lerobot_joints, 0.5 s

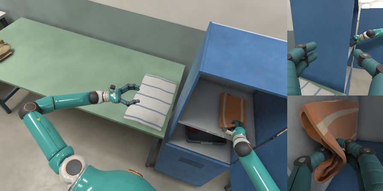R joints 117 112 -95 117 -126 37 -119, 598 -445 1054, 87 -6 -49, 49 -5 87, 0, tips 0 -9 146, 12 8 146, -12 7 147. L joints 111 93 -95 116 -127 -36 -46, 526 121 1148, 35 -92 16, -94 -35 0, 69, tips 0 44 146, 12 -43 146, -12 -43 146. Torso joints 410. Base. Camera -55 -41 1911, 61 13 -79, 31 -95 9
{"right_j1.pos": 117.3, "right_j2.pos": 111.7, "right_j3.pos": -95.4, "right_j4.pos": 116.5, "right_j5.pos": -125.9, "right_j6.pos": 36.9, "right_j7.pos": -119.4, "right_grip.pos": 0, "right_thumb_x.pos": 0.0, "right_thumb_y.pos": -9.2, "right_thumb_z.pos": 145.6, "right_index_x.pos": 11.5, "right_index_y.pos": 7.6, "right_index_z.pos": 146.4, "right_middle_x.pos": -11.5, "right_middle_y.pos": 7.2, "right_middle_z.pos": 146.7, "left_j1.pos": 111.2, "left_j2.pos": 93.2, "left_j3.pos": -95.0, "left_j4.pos": 115.7, "left_j5.pos": -126.9, "left_j6.pos": -36.0, "left_j7.pos": -46.3, "left_grip.pos": 55, "left_thumb_x.pos": 0.0, "left_thumb_y.pos": 43.9, "left_thumb_z.pos": 145.5, "left_index_x.pos": 11.5, "left_index_y.pos": -42.5, "left_index_z.pos": 146.3, "left_middle_x.pos": -11.5, "left_middle_y.pos": -42.7, "left_middle_z.pos": 146.4, "t1.pos": 409.9, "forward.pos": 0.0, "left.pos": 0.0, "turn_left.pos": 0.0}

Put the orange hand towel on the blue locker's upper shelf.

{"right_j1.pos": 117.3, "right_j2.pos": 111.8, "right_j3.pos": -95.4, "right_j4.pos": 116.5, "right_j5.pos": -125.8, "right_j6.pos": 36.9, "right_j7.pos": -119.5, "right_grip.pos": 29, "right_thumb_x.pos": 0.0, "right_thumb_y.pos": -28.4, "right_thumb_z.pos": 145.3, "right_index_x.pos": 11.5, "right_index_y.pos": 27.1, "right_index_z.pos": 146.2, "right_middle_x.pos": -11.5, "right_middle_y.pos": 27.1, "right_middle_z.pos": 146.6, "left_j1.pos": 111.2, "left_j2.pos": 93.2, "left_j3.pos": -95.0, "left_j4.pos": 115.7, "left_j5.pos": -126.9, "left_j6.pos": -36.0, "left_j7.pos": -46.3, "left_grip.pos": 55, "left_thumb_x.pos": 0.0, "left_thumb_y.pos": 44.1, "left_thumb_z.pos": 145.5, "left_index_x.pos": 11.5, "left_index_y.pos": -42.8, "left_index_z.pos": 146.4, "left_middle_x.pos": -11.5, "left_middle_y.pos": -43.0, "left_middle_z.pos": 146.4, "t1.pos": 409.9, "forward.pos": -0.1, "left.pos": 0.1, "turn_left.pos": 0.0}
